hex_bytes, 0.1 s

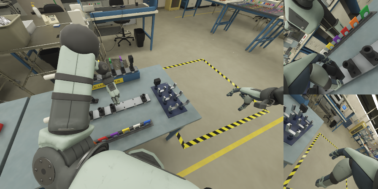R 470 406 254, 0 100 -1, -2 1 100, 73, tips 12 -3 104, 20 82 105, 5 82 105, -9 34 56. L -171 503 329, 0 100 1, -56 -1 83, 54, tips 13 -7 104, 20 -74 106, 6 -73 105, -8 -36 47. Base. Head 20 54. Camera 597, 0 81 59, 100 0 0

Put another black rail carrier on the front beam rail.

7FC7FF8028008008001858008008008008008008008008008008008007967BB8617FF8038BF834800800800800800800800800800800800800800800800800800
